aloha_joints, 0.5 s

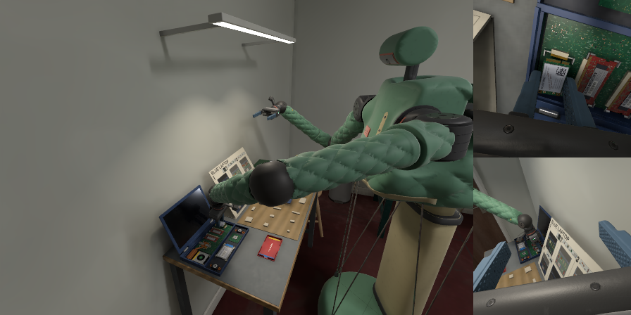R joints 0 49 26 124 -74 59 -34, 635 -442 474, 62 77 -14, 78 -63 2, 110. L joints 87 27 -119 85 -88 47 -140, 839 59 34, 8 -20 -98, 32 93 -17, 29. Torso joints 798. Base. Camera 584 939 771, 15 -91 -38, -99 -14 -6
[1.512, 0.464, -2.078, 1.489, -1.542, 0.816, -2.446, 0.26, 0.000, 0.858, 0.451, 2.163, -1.286, 1.023, -0.600, 1.00, 0.798, 0.000, 0.000, 0.000]

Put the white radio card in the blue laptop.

[1.512, 0.452, -2.099, 1.479, -1.538, 0.798, -2.445, 0.19, 0.000, 0.858, 0.450, 2.163, -1.287, 1.023, -0.601, 1.00, 0.799, 0.000, 0.000, 0.000]
